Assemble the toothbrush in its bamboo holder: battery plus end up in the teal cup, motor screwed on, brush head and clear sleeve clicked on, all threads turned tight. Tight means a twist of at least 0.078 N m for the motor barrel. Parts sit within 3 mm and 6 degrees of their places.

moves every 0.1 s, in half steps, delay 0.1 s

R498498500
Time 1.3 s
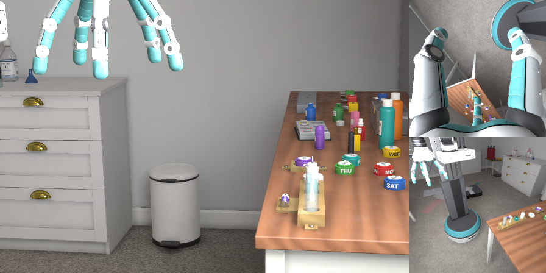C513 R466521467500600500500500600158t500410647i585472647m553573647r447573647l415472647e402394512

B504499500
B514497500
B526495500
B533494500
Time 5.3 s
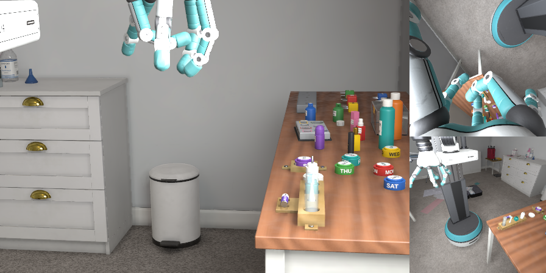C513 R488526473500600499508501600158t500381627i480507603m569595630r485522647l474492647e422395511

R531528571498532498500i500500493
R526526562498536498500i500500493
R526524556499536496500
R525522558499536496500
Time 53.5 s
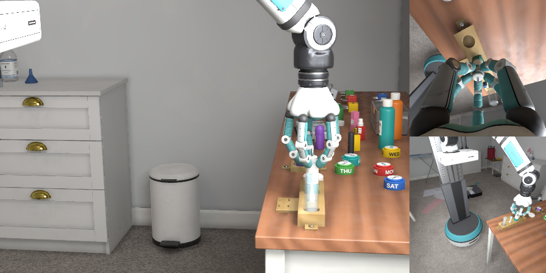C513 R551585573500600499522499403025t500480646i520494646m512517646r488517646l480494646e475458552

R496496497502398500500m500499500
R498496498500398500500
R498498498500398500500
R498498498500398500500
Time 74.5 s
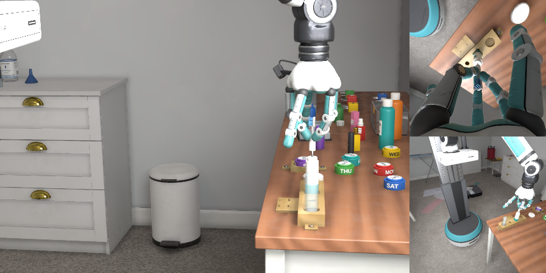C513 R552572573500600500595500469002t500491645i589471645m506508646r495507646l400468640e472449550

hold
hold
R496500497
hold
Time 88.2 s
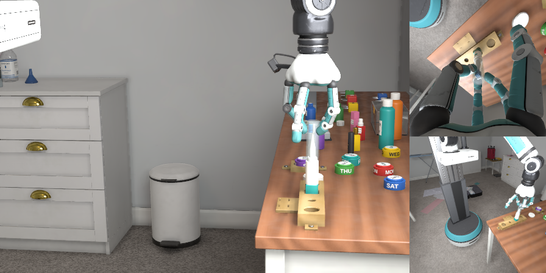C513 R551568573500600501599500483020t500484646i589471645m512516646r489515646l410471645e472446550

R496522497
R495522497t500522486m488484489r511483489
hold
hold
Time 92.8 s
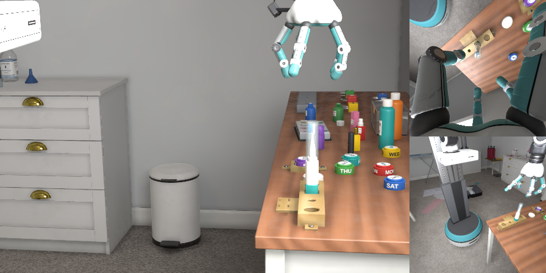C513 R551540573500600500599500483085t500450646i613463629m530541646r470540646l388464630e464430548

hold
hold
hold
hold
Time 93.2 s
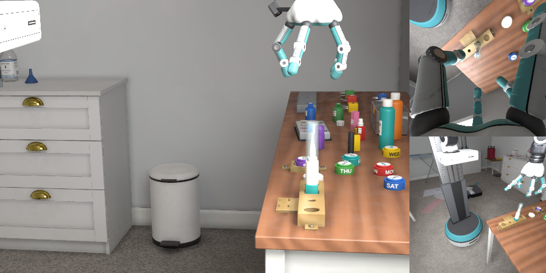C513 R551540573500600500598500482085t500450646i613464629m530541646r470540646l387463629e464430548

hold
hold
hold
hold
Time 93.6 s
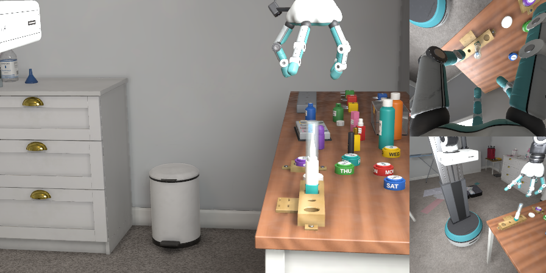C513 R551540573500600500598500482085t500450646i613464629m530541646r470540646l387463629e464430548

done
